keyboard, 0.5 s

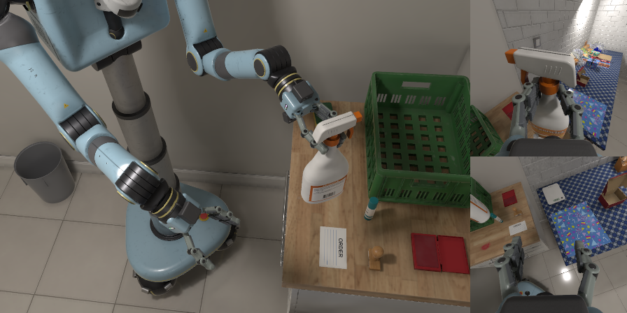R -76 896 431, 65 72 -23, -42 9 -90, 88. L 159 767 589, 50 26 -83, -86 5 -51, 30. Camera 1243, -4 80 59, 100 5 0

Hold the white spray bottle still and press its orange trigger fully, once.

R> d54 r38 s2 k7 q7 l11 L> a35 r23 s112 e20 x10
